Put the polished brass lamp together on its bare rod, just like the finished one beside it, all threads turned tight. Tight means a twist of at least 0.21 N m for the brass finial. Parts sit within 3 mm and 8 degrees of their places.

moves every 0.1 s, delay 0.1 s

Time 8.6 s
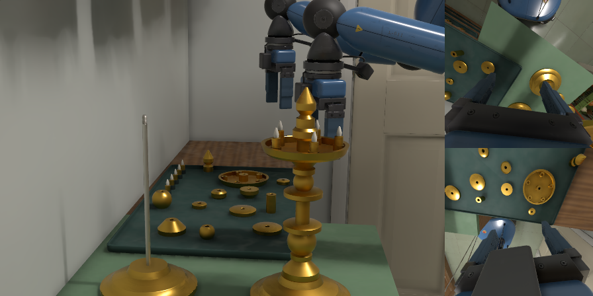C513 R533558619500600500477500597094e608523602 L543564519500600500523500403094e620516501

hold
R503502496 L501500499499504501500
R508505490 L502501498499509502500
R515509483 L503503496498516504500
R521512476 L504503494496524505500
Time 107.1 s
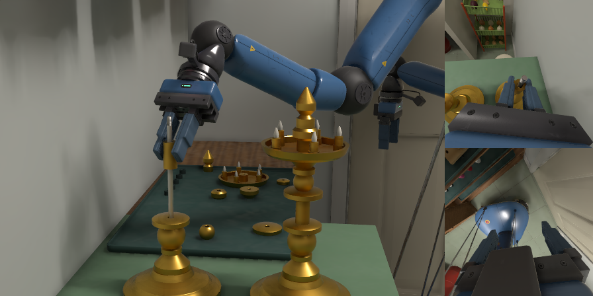C513 R623600699500600500549500587094e692555660 L478559481472571435408500540021e562540555

L500536501
L501529500
L501520501
L500513500500500500515
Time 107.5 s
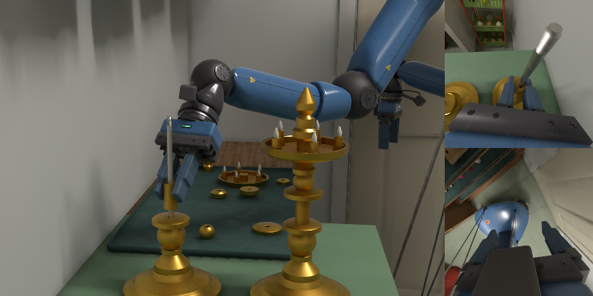C513 R623600699500600500549500587094e692555660 L478575481472570435408500540021e565543557

L500506500
hold
L500499501
hold
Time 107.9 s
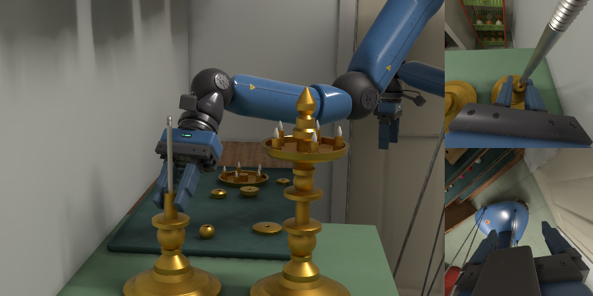C513 R623600699500600500549500587094e692555660 L478577481472570435408500540034e565543557

L500500500
hold
hold
hold
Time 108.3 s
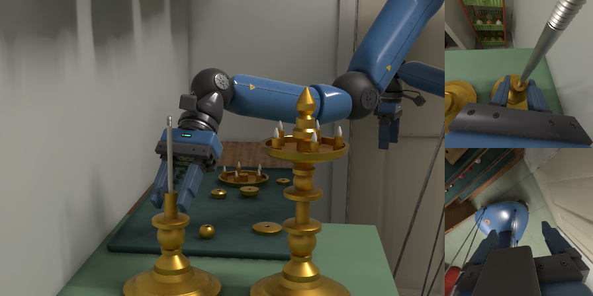C513 R623601699500600500549500587094e692555660 L478577481472570435408500540036e565543557

L504495508
L508492517
L515492529
L521495538500499500540
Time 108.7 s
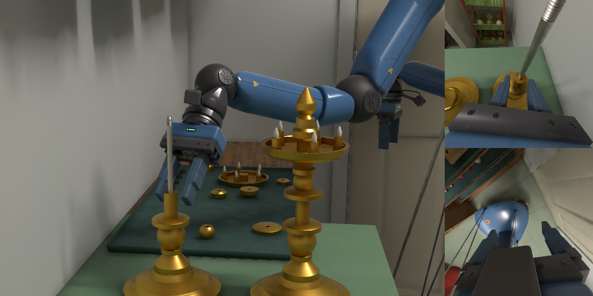C513 R623600699500600500549500587094e692555660 L482574489471570435408500540036e569547561

L527506543500498500540
L532517545500498499540
L534523545500498499540
L534524545500498500540
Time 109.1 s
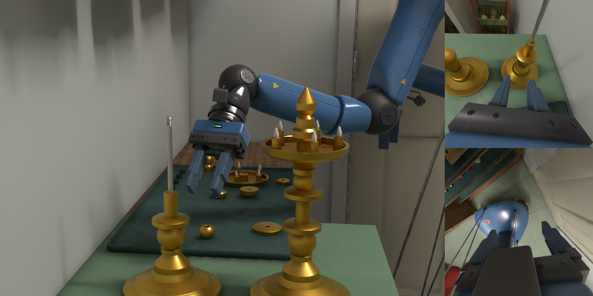C513 R623601699500600500549500587094e692555660 L493578506473571434408500538041e580553569

L534525546500498500531
L534525546500498500500
L534525546500498500500
L533524545500498500500
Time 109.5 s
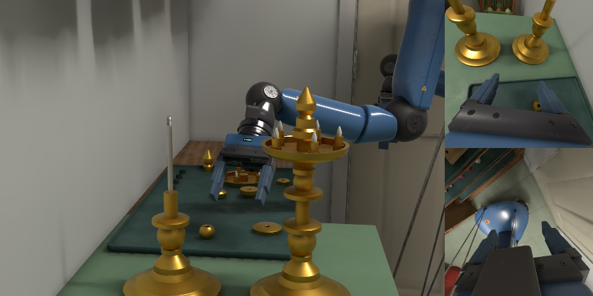C513 R623600699500600500549500587094e692555660 L508589526475570433406500535080e598559579

L530522540501498499500
L525519533
L518514524500499500500
L511509516
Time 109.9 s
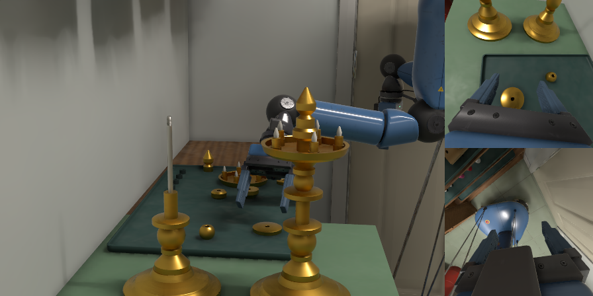C513 R623600699500600500549500587094e692555660 L520598543476571433406500533080e612560582

L505505508
L502502502
hold
hold
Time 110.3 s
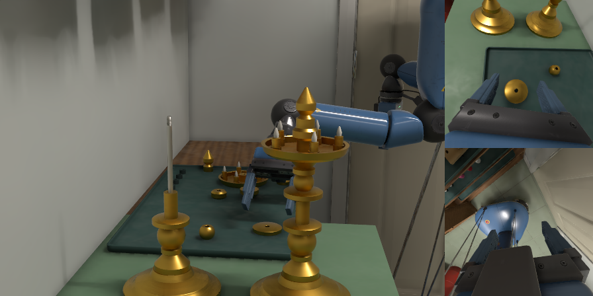C513 R623601699500600500549500587094e692555660 L522599546476570433406500533080e615560582

L500510500
L500519500
L500521500
L499518500
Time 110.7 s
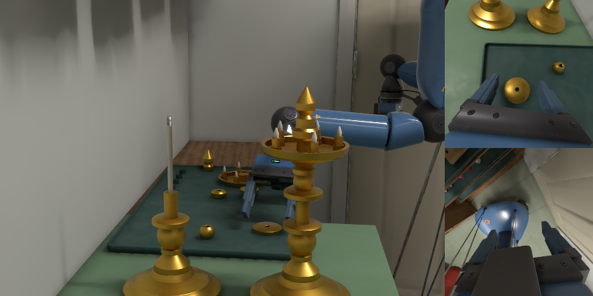C513 R623601699500600500549500587094e692555660 L522605545477570433406500533080e615560582

L499510500
L500503500
hold
L501499500500500500468
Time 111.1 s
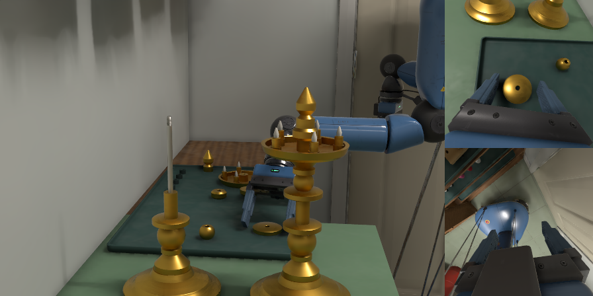C513 R623600699500600500549500587094e692555660 L522609545477570433406500533080e615560582

L500500500
hold
hold
hold
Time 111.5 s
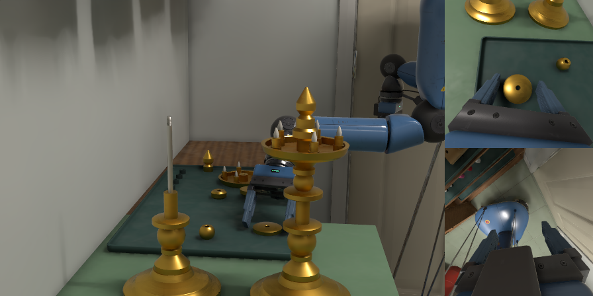C513 R623601699500600500549500587094e692555660 L522609545477570433406500533061e615560582

hold
hold
hold
L500490500
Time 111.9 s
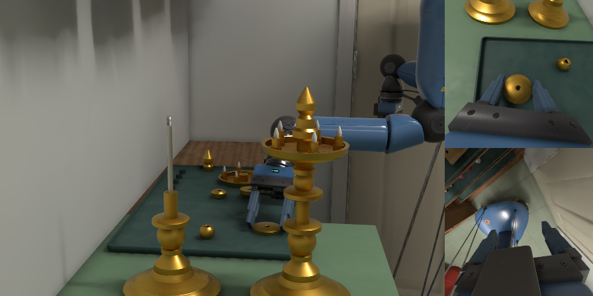C513 R623600699500600500549500587094e692555660 L522609545477570433406500533059e615560582

L500478499
L497464496
L492453490
L484450479500501500500
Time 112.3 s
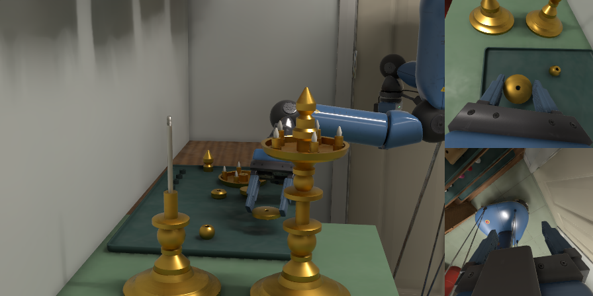C513 R623600699500600500549500587094e692555660 L520595543476571433406500533059e613560582

L477452469
L473455463500501500500
L472456461499502500500
L472456462499502500500
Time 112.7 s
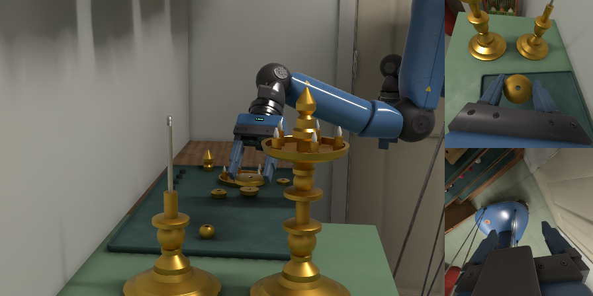C513 R623600699500600500549500587094e692555660 L509575528475571434406500535059e598559579

L472456462
L473456462500502500500
L472456462
L472456462499502501500
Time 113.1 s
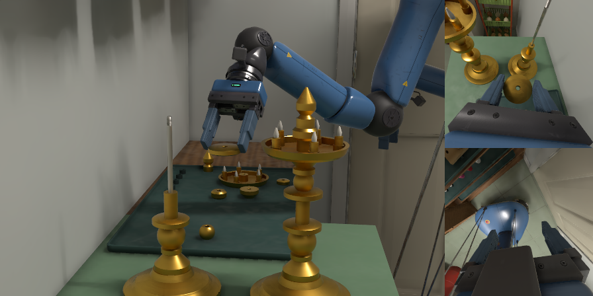C513 R623600699500600500549500587094e692555660 L497556511474571435407500538059e578553571

L473457463
L475461467
L479466472500501500500
L485475480
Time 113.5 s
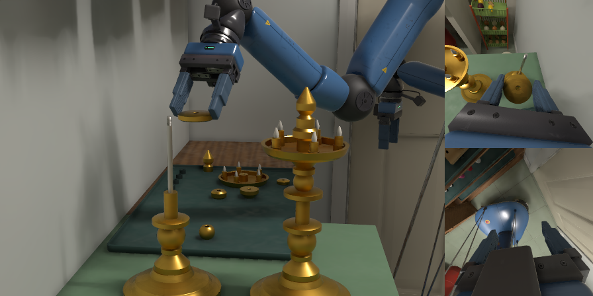C513 R623600699500600500549500587094e692555660 L486539496473571435408500539059e562542560

L491483487
L496491494
hold
hold
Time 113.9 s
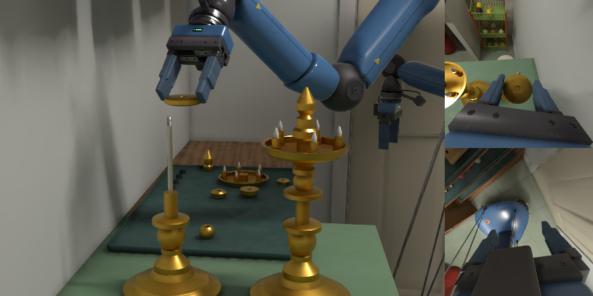C513 R623600699500600500549500587094e692555660 L483535492472571435408500539059e559539557

hold
hold
hold
L501499501
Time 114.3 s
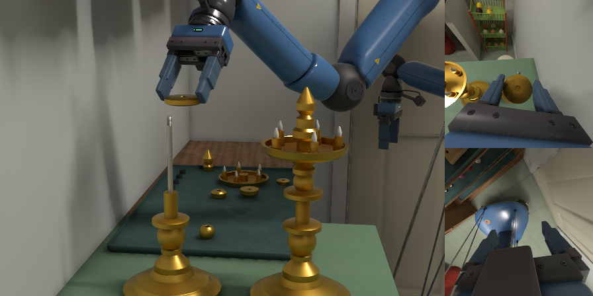C513 R623600699500600500549500587094e692555660 L483535492472571435408500539059e559539558

hold
hold
hold
L496499490
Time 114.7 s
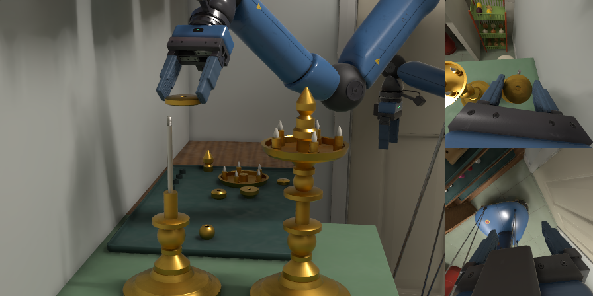C513 R623600699500600500549500587094e692555660 L483535492472571435408500539059e559539558

L491499479
L490500476
L492501479
L494503487
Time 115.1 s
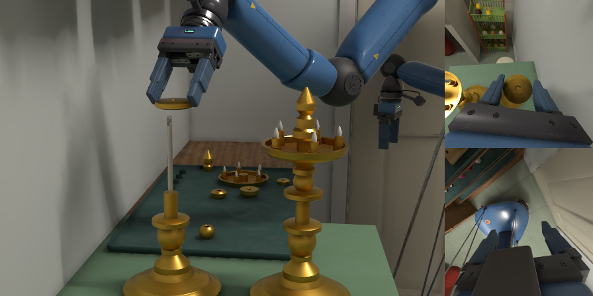C513 R623600699500600500549500587094e692555660 L480536484473571435408500539059e557536554

L497503494
L500504499
L501504500
L501505500
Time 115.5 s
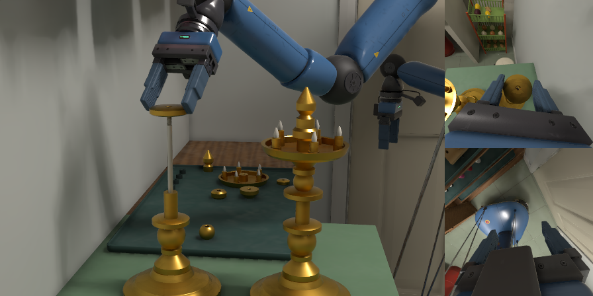C513 R623601699500600500549500587094e692555660 L478538481472571435408500539059e556535552

L501505500
L501509501
L500514501
L500521501
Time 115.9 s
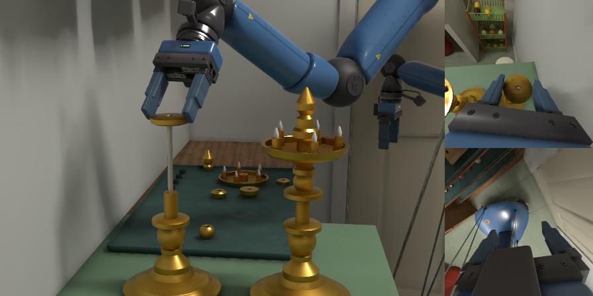C513 R623600699500600500549500587094e692555660 L478542481472571435408500539059e557536553

L500528501
L501535500
L501538500
L501535500
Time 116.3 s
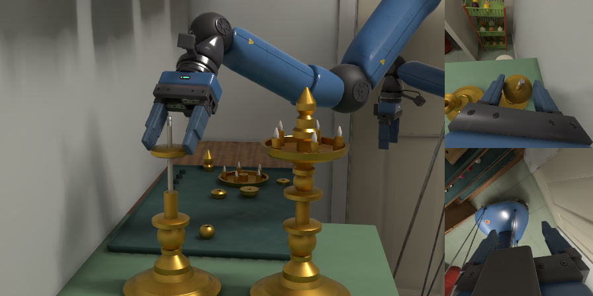C513 R623600699500600500549500587094e692555660 L478556481473571435408500539059e561539555

L500527501
L501519501
L501513501500501501515
L501506500
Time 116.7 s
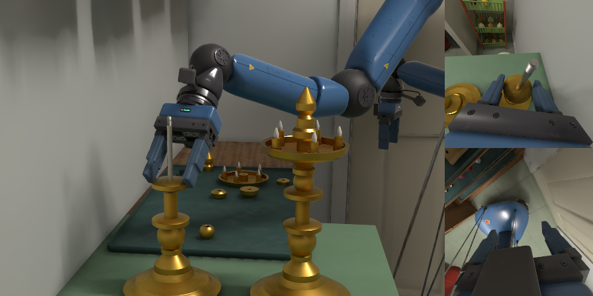C513 R623600699500600500549500587094e692555660 L478567481472571435408500540059e564542556

L500501500500500500500
hold
hold
hold
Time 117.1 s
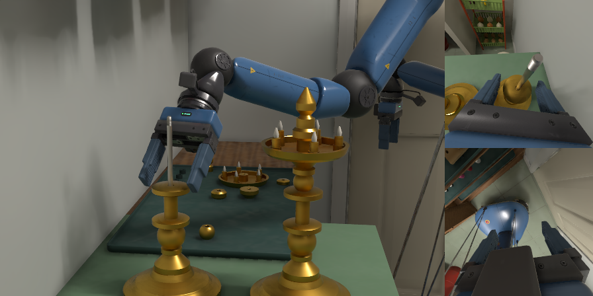C513 R623601699500600500549500587094e692555660 L478568481472571435408500540074e564542556

hold
hold
L504497508
L509494518
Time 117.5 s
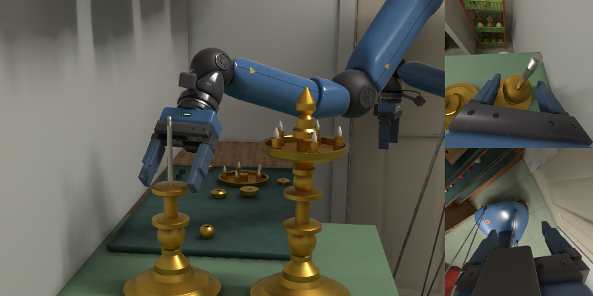C513 R623600699500600500549500587094e692555660 L479568482472571435408500540074e565543557

L513494530500501500500
L515497540500502500478
L514509546500505500500
L512523549500507500500
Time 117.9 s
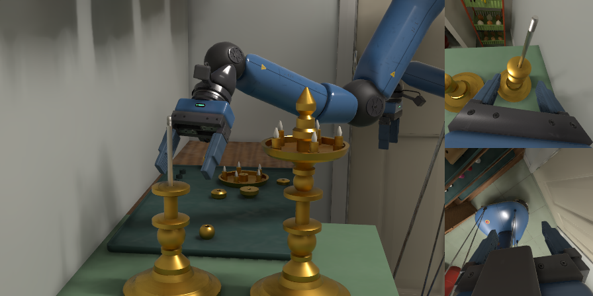C513 R623601699500600500549500587094e692555660 L485568499469571436410500544074e573550566

L509534548500509500500
L507539546500510500500
L507541546500510500500
L507540545500509500500
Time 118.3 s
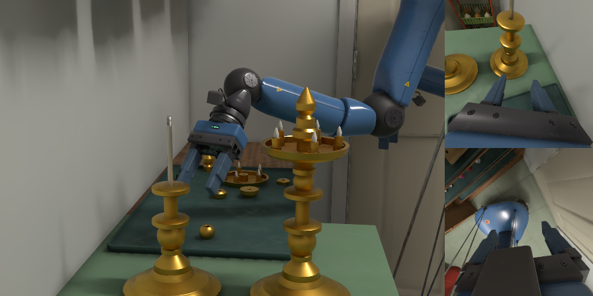C513 R623600699500600500549500587094e692555660 L488584520460570441417500556052e587557575

L506536540500508500500
L505531534500507500500
L504523525501504500500
L503514516501502500500
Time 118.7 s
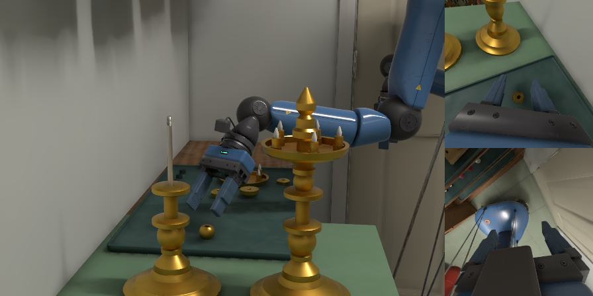C513 R623601699500600500549500587094e692555660 L490597534455570445423500563052e595558579

L501506507
L500502502
hold
hold
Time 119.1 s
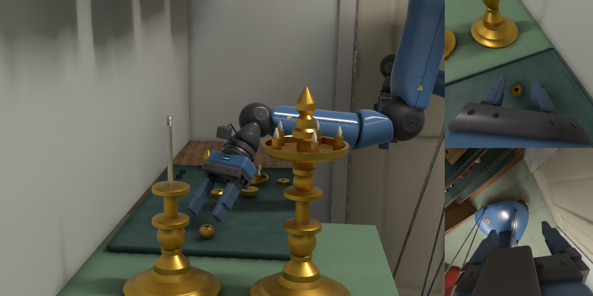C513 R623600699500600500549500587094e692555660 L491599537454570446423500564052e597559580

hold
hold
hold
L500499499
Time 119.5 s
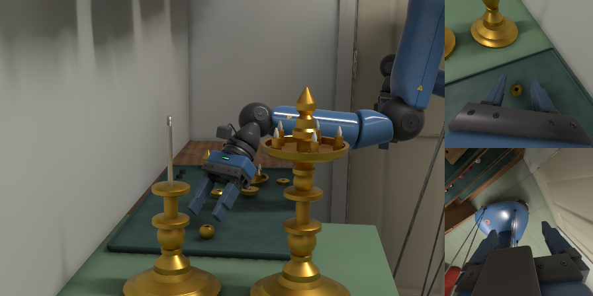C513 R623601699500600500549500587094e692555660 L491599537454571446423500564052e597559580

hold
hold
L500500500
hold
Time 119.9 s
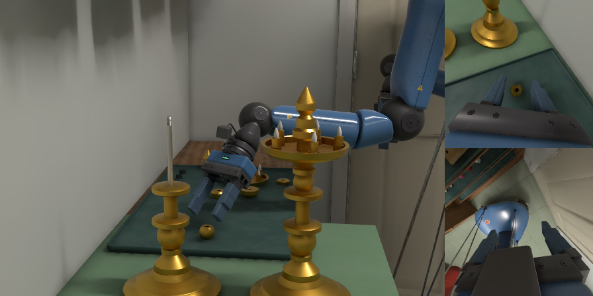C513 R623600699500600500549500587094e692555660 L491599536454571446423500564052e596559580

L500505500
L500515500
L500521500
L500520500
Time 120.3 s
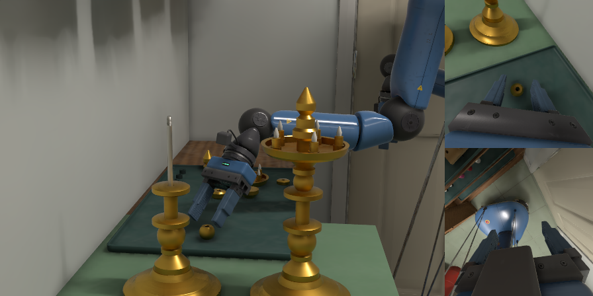C513 R623601699500600500549500587094e692555660 L491605536455571446423500564052e596559580

L500514500
L500506500
L500501500
hold
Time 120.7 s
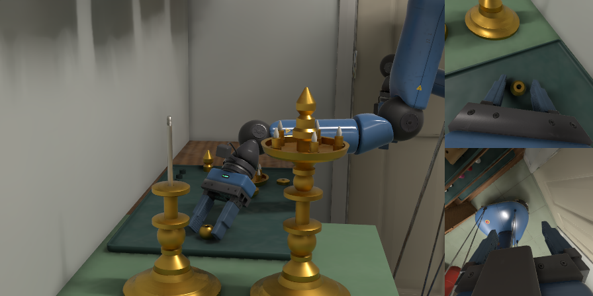C513 R623600699500600500549500587094e692555660 L490609536454571446423500564052e596559579

L500500500500500500468
hold
L500500500
hold
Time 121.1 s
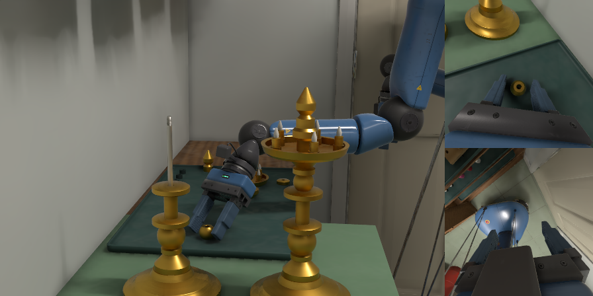C513 R623601699500600500549500587094e692555660 L490609536454571446423500564038e596559579

hold
hold
hold
hold
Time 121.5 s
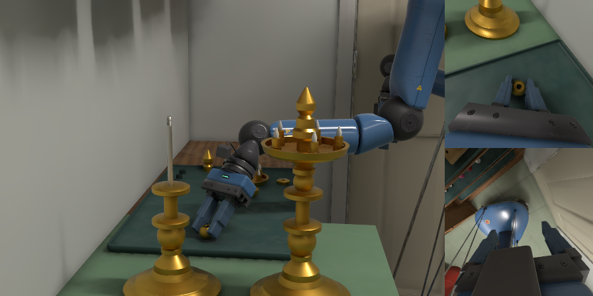C513 R623600699500600500549500587094e692555660 L490609536454570446423500564030e596559579

L500490500
L500478500
L499463495500499500500
L498452489500498500500
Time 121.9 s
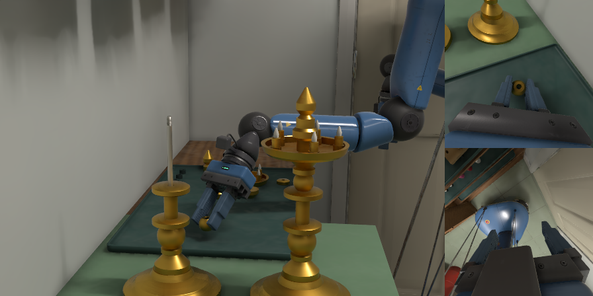C513 R623601699500600500549500587094e692555660 L490600536455571446423500564030e596559579

L496446478500496500500
L494446468500494500500
L493448462500493500500
L492449460499492500500
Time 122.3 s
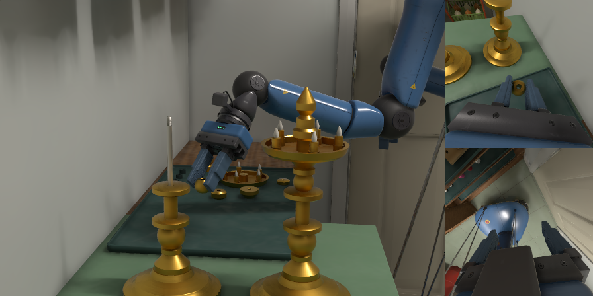C513 R623601699500600500549500587094e692555660 L488577523459571443418499558030e587556575

L492448460499492500500
L493448461500492500500
L494448460500492500500
L493450461500492500500
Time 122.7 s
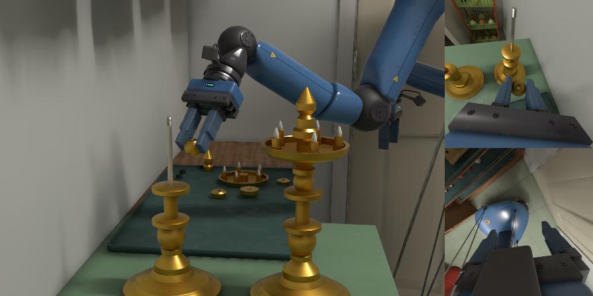C513 R623601699500600500549500587094e692555660 L485554505466571438412500547030e571549567

L494454465500494500500
L495460470499495500500
L496470478
L497481486500498500500
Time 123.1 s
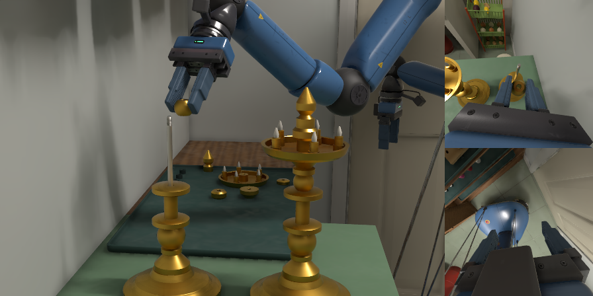C513 R623600699500600500549500587094e692555660 L483537492471571435409500541030e560540558

L499490494500499500500
hold
hold
hold
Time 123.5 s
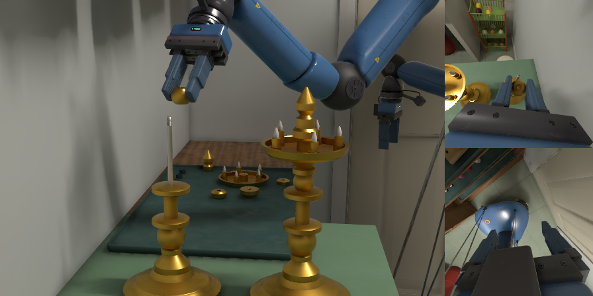C513 R623600699500600500549500587094e692555660 L482535490472571435408500540030e558538556

hold
L496500491
L493500482
L492500480
